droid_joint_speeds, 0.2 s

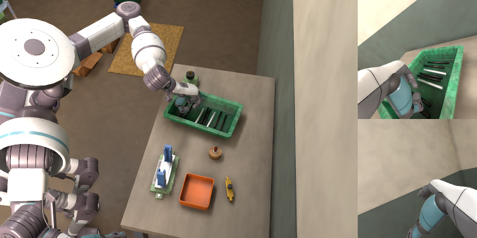R joints 22 53 83 144 56 -95 76, 404 -606 328, 85 5 -53, 27 -90 35, 119, tips 21 -14 152, 30 130 154, 6 130 155. L joints 126 46 -90 129 47 -92 102, 685 89 25, 12 -8 -99, -95 -30 -9, 4, tips 24 -41 133, 26 -76 135, 9 -55 93. Torso joints 287. Base. Camera 488 -842 1122, 10 62 -78, 99 -15 0

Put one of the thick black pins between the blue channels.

[0.00, 0.01, 0.01, 0.00, 0.01, -0.01, 0.01, 0.00, 0.000, 0.000, 0.000, 0.000, 0.000, 0.000, 0.000, 0.000, 0.000, 0.13, 0.11, -0.07, -0.05, 0.22, 0.40, -0.72, 0.97, 0.000, 0.000, 0.000, 0.000, 0.000, 0.000, 0.000, 0.000, 0.000, -0.003, 0.000, 0.000, 0.00]
